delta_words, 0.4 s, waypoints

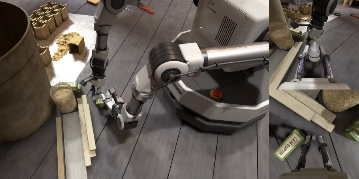R -209 856 646, -22 94 -27, -78 0 63, 19. L -120 742 561, -46 35 82, 87 0 49, 29. Camera 880, 1 78 63, 100 -1 0

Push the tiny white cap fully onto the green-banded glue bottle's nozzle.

R left 1 close 19 L right 0 close 9
